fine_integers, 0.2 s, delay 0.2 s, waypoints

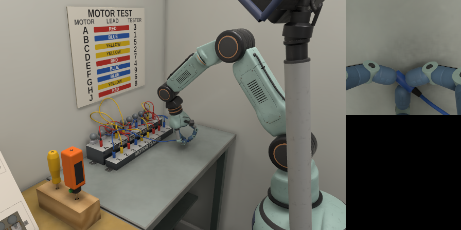R 402 -113 27, -27 -20 -94, 74 58 -34, 12, tips 0 -17 132, 11 5 131, -11 6 131. Base. Camera -106 853 587, 48 -79 -37, -85 -53 3
40216,-11253,2712,-12960,-26502,4590,1208,0,-1741,13150,1080,544,13117,-1132,556,13111,0,0,0

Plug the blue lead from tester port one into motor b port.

40213,-11253,3812,-12957,-26482,4603,0,0,-558,12341,-607,-350,11723,562,-331,11716,-8,-10,0
